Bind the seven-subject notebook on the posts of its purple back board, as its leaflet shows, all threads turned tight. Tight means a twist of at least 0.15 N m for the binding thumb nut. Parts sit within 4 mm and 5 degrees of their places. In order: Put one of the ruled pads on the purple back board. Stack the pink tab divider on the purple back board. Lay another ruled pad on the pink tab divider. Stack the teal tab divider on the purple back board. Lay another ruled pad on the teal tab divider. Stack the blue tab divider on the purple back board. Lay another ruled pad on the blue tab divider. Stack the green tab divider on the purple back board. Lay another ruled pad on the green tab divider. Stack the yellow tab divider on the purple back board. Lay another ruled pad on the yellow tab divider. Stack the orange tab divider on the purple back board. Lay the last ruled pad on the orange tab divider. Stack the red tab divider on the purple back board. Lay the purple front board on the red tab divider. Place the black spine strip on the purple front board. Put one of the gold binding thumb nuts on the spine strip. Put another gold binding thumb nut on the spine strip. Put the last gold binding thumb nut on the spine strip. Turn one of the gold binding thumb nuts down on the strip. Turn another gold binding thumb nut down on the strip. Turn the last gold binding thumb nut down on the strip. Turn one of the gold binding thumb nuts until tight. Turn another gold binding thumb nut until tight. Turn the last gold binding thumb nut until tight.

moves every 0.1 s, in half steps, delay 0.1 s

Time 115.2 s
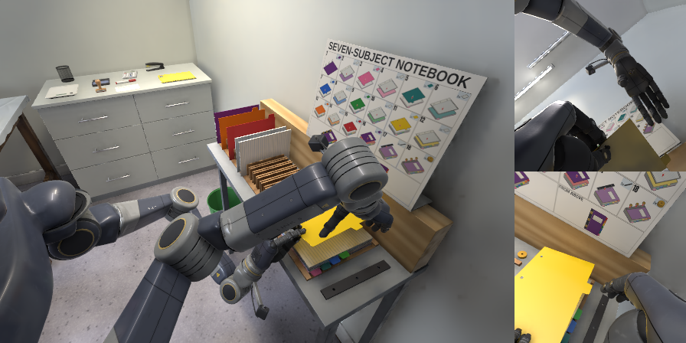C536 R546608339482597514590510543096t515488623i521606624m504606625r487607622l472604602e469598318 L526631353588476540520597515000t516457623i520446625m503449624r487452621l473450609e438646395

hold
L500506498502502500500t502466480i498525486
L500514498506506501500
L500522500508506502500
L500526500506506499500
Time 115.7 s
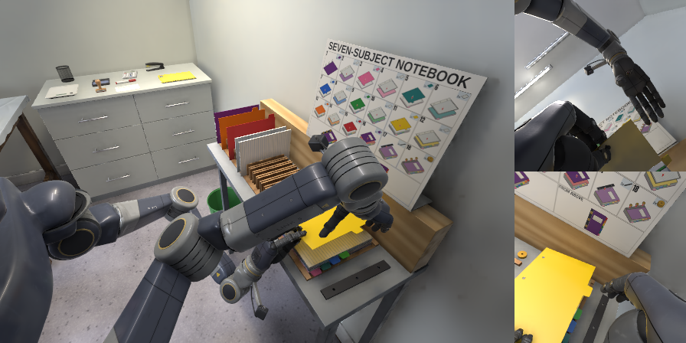C536 R546608339482597514590510543096t515488623i521606624m504606625r487607622l472604602e469598318 L526633353590476537519597517000t516457623i521446625m503449624r487451622l473450609e437646395

L500526498504504501500
L498520498502502502500
L498512498499500504500
L498506498
L498502498
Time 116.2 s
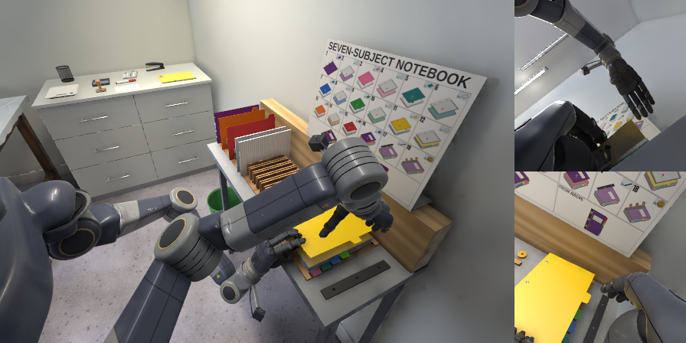C536 R546608340482597514590510543096t515488623i521606624m504606625r487607622l472604602e469598318 L526639353591476534518597519000t516457623i522446625m503448624r487451622l473450609e436648395

hold
hold
L500500498
hold
L500500498t501466481r501505497l501501500
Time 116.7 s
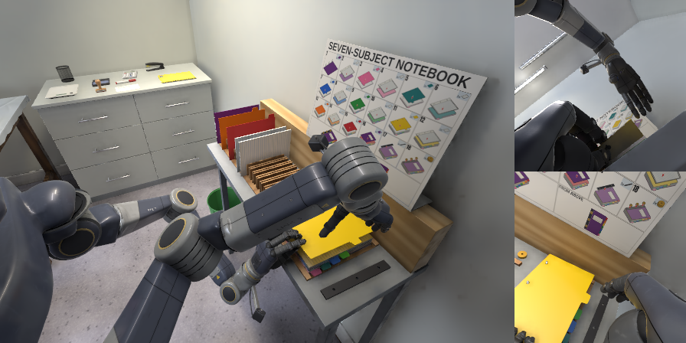C536 R546608340482597514590510543096t515488623i521606624m504606625r487607622l472604602e469598318 L526640353591477534518597518000t516457623i522446625m503448624r487451622l473450609e436648395

hold
hold
hold
L498500502
L498500502500502500500
hold
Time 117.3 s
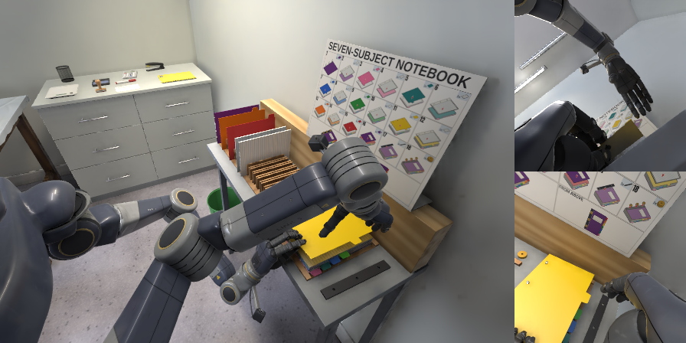C536 R546608339482597514590510543096t515488623i521606624m504606625r487607622l472604602e469598318 L526640353591477534518597518000t516457623i522446625m503448624r487451621l474451609e436648395

hold
L498500500495500503500t500469483i497522489m501506498r502505497
L498500500488500508500t498477488i498518491m501503498
L498500500481502512500t496482492i498515493m501502499
L498498500476502515500t496487494i499514494m501501499r500504498l499499500e493504503
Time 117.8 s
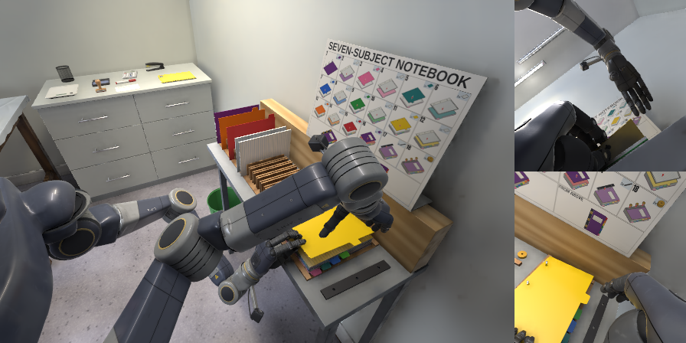C536 R546608339482597514590510543096t515488623i521606624m504606625r487607622l472604602e469598318 L526640353592483534514598512000t516457623i520445625m503448624r488451621l474451609e435649395

L498498500474502517500t496490496i501513495m501501500r500503498
L498500500474502517500t497490496i500511495m501500500
L498500502474502517500t497490496i499510496
L498500502476502517500t497490496r501504498
L500500502480502514500t497491497i499508497m499500501
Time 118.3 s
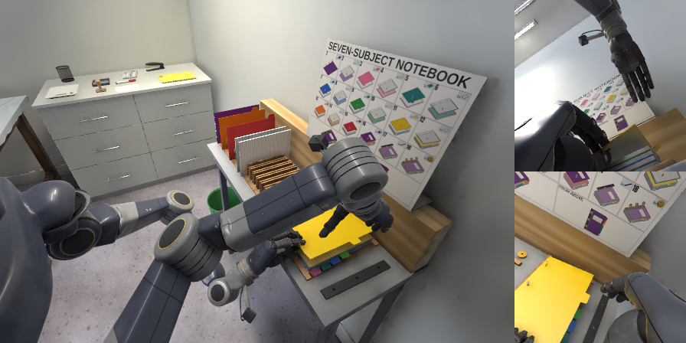C536 R546608339482597514590510543096t515488623i521606624m504606625r487607622l472604602e469598318 L526641353594507533498599486000t515459624i521447625m505447625r487450622l473450609e432651395

L500500502486502509500t498491497
Li499507497
Lm500501499
L498500500498500500500i499506498
Lt498491497
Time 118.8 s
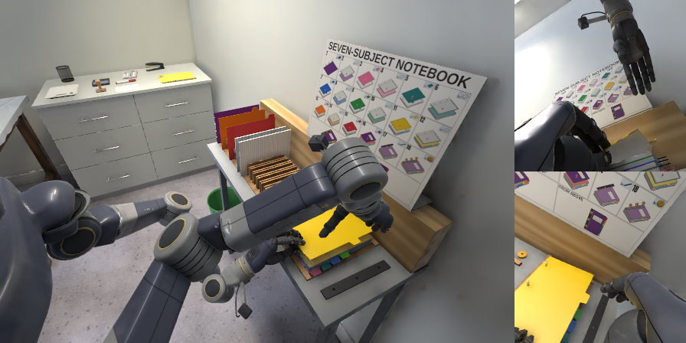C536 R546608339482597514590510543096t515488623i521606624m504606625r487607622l472604602e469598318 L526641353594515531492597478000t515460624i521448624m504446626r487448622l473450609e431652396

L496502499t499493498i500504499r501504498
L483500494500498500500t500498499i500501499m500501500r500501499
L467498490t500501500i500499500m500499500r500499500l500499500e493504503
L451494501495498495500t500502500i500498500m500498500r500498500l499498500e481506510
L440488521488496489500t500503500i500497500m500496500r500497500l500496500e466510515
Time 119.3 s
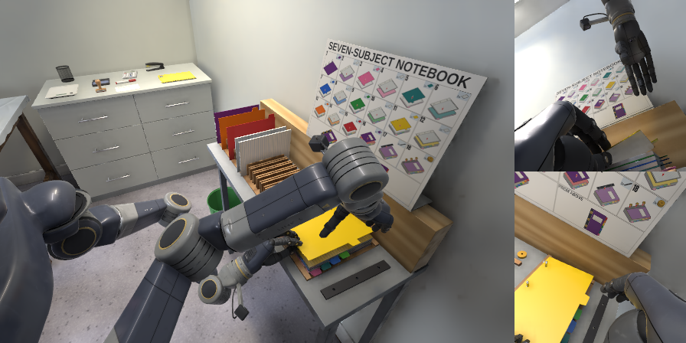C536 R546609340482597514590510543096t515488623i521606624m504606625r487607622l472604602e469598318 L523642353594516532491597477000t515461625i521447625m504446626r487447622l473449609e430653396

L440486548481490485500t500505500i500494500m500493500r500492500l500492500e453514516
L442486567474488480500t500505500r500492500l500490500e447518515
L446486584465486474500i500496501m500497500e442522511
L449486597460482470500i500498501r500498500l500495500e441522507
L450486601460480470500e444520502
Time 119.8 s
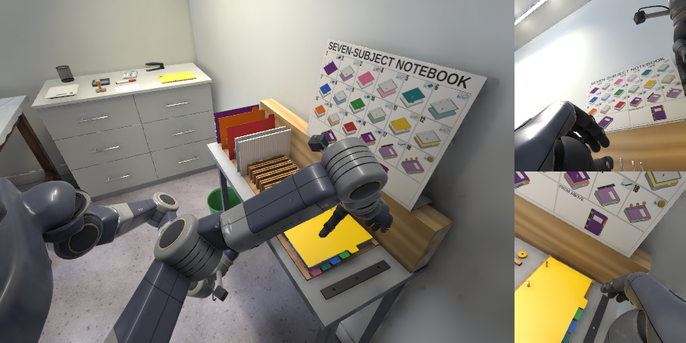C536 R546609340482597514590510543096t515488623i521606624m504606625r487607622l472604602e469598318 L507638367592508537510589456012t515467625i521441625m504439625r487439622l472439609e417657400

L453486600460480470500i500499500e447522500
L453486600460482470500e443532489
L453486600460482470500e441544472
L453486600460482470500e451536470
L453486600460482470500e468522480
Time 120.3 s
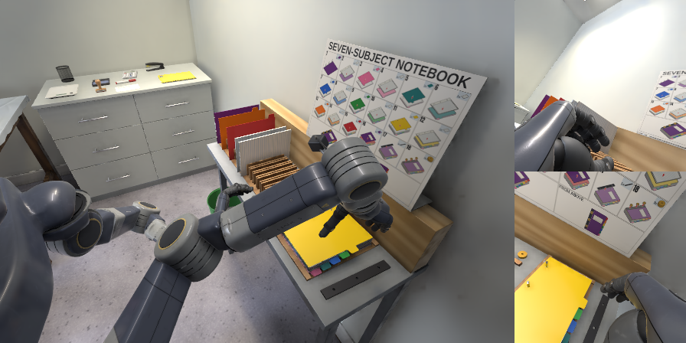C536 R546608340482597514590510543096t515488623i521606624m504606625r487607622l472604602e469598318 L491634399585498553545555430013t515467625i521439626m504439625r487438622l472437609e398667396

L453486600460480470500e479516485
L453484598460482470500e489512487
L461486590463484473500e497506493
L472488578470486479500e508500500
L489490559479490485500e517492506
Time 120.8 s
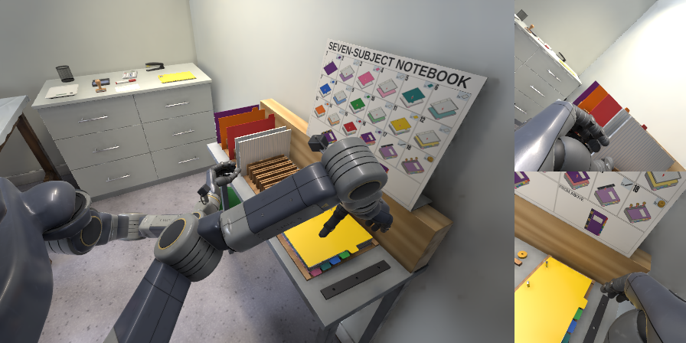C536 R546608340482597514590510543096t515488623i521606624m504606625r487607622l472604602e469598318 L479631425575498566566515426013t515467625i521439626m504439625r487438622l472437609e394669393

L505492542486492491500
L519494527493496494500
L527498516
L526498510
L523496507
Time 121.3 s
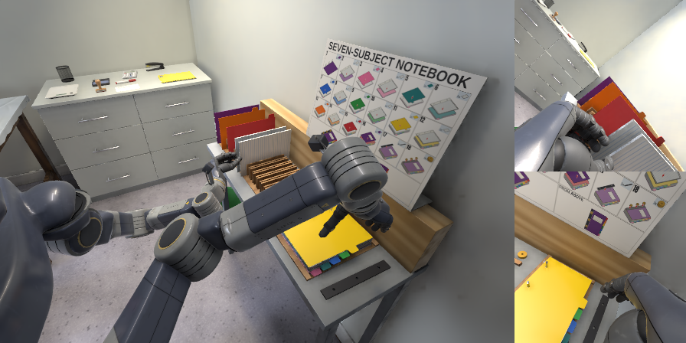C536 R546608340482597514590510543096t515488623i521606624m504606625r487607622l472604602e469598318 L481629437571500571571500429013t515467625i521439626m504439625r487438622l472437609e399667395

L515498506
L510500502
L504498499
hold
L500498498
